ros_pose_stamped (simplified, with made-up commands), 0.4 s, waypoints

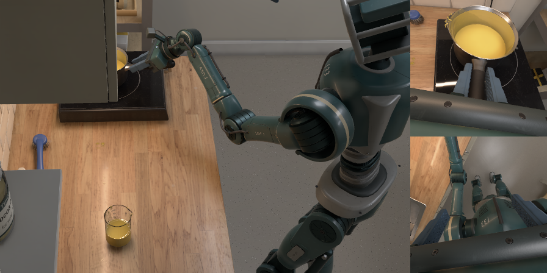R 285 51 566, 0 0 -100, 0 -100 0, 110. L 685 189 161, 67 38 -63, 49 -87 -1, 25. Camera -389 1318 1468, 40 -57 -72, -77 -63 7
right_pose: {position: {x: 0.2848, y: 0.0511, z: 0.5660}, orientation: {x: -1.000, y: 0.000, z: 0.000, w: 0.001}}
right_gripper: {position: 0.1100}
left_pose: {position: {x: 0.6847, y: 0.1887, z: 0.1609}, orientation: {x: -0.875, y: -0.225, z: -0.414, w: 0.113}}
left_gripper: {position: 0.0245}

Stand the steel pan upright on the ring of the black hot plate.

right_pose: {position: {x: 0.2839, y: 0.0509, z: 0.5663}, orientation: {x: -1.000, y: 0.000, z: 0.000, w: 0.001}}
left_pose: {position: {x: 0.6945, y: 0.1753, z: 0.1369}, orientation: {x: -0.880, y: -0.202, z: -0.417, w: 0.102}}
left_gripper: {position: 0.0005}
